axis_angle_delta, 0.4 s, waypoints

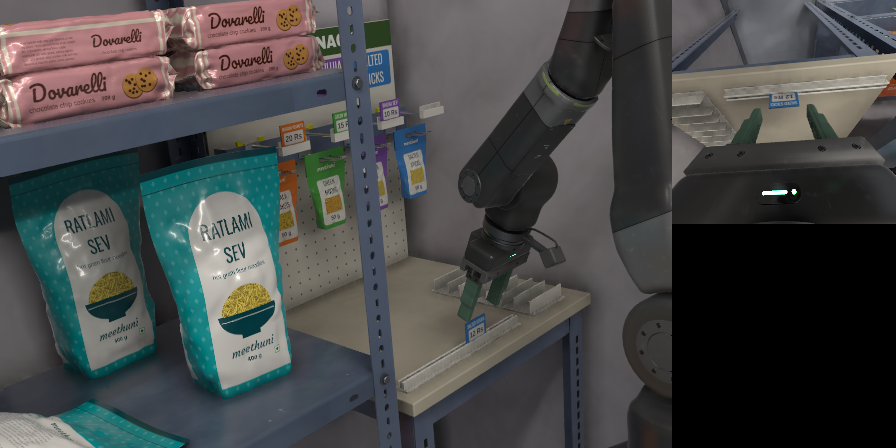R 441 34 75, 36 13 -92, -35 94 0, 64. Base. Camera -539 658 547, 89 -36 -27, -40 -91 -10

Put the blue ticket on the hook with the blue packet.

position: 1.2 0.4 -3.2; rotation: -0.19 0.98 0.06 0.1
base: 0.0 0.0 0.0
